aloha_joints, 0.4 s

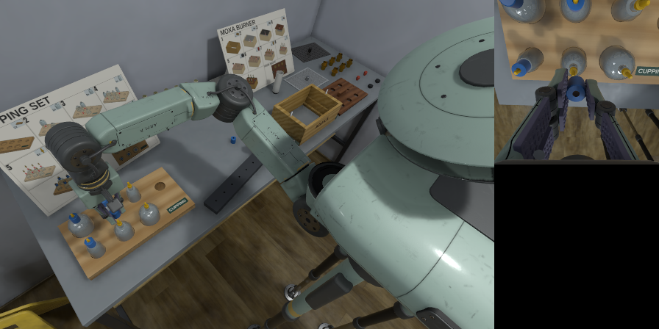R joints 1 112 -83 92 -68 96 -90, 573 386 977, 0 -1 -100, 5 -100 1, 19. Torso joints 619. Base. Camera 164 408 1610, 39 -48 -79, -68 -73 11
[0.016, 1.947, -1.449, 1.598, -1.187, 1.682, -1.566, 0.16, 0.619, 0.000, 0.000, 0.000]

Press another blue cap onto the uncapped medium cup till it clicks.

[0.013, 1.924, -1.470, 1.617, -1.213, 1.652, -1.556, 0.14, 0.619, 0.000, 0.000, 0.000]
